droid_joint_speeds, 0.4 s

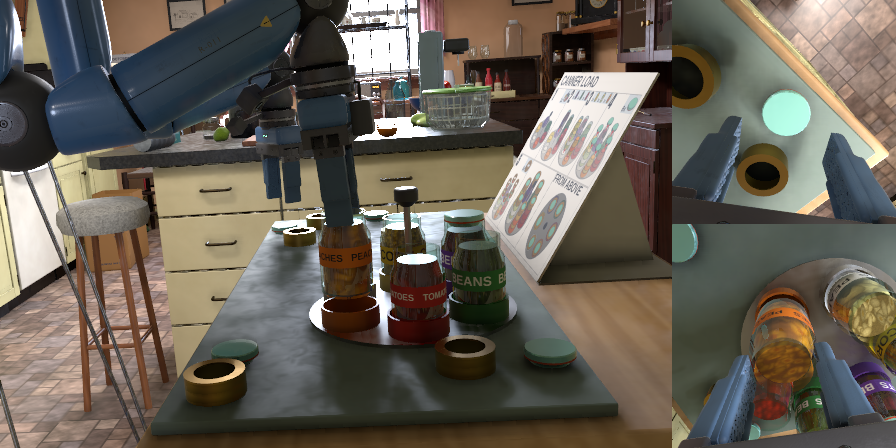R joints -15 9 106 -2 -111 20, 480 -118 146, 8 -1 -100, 11 99 0, 48. L joints 34 -4 110 0 -106 -1, 353 396 84, 0 -1 -100, -55 84 -1, 65. Torso joints 815. Base. Camera 511 -881 290, -5 98 -20, 100 4 -7

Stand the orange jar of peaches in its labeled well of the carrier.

[0.00, 0.00, -0.02, 0.00, 0.02, 0.00, 0.57, 0.01, 0.00, -0.03, 0.00, 0.02, 0.00, 0.30, 0.000, 0.000, 0.000, 0.000]
